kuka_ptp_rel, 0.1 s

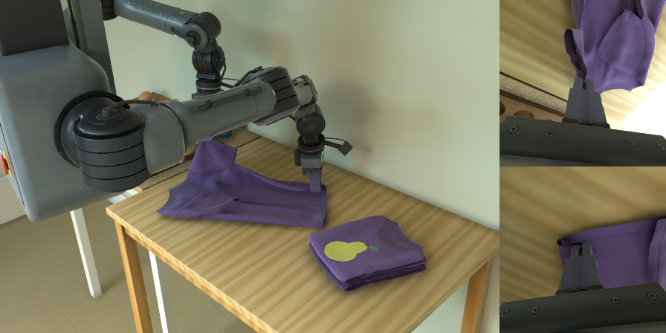R joints 89 -9 -123 44 -58 16 13, 627 20 25, 15 6 -99, -66 -73 -14, 3. L joints 112 46 -120 109 -71 20 -85, 441 247 145, -14 -10 -99, -81 -57 17, 3. Torso joints 521. Base. Camera -162 -980 777, 45 76 -47, 85 -53 -5

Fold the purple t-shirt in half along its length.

R: PTP_REL {A1 0.30, A2 -0.11, A3 -0.02, A4 -0.36, A5 -0.26, A6 0.44, A7 -0.24}
R: GRIP(3.7)
L: GRIP(4.0)
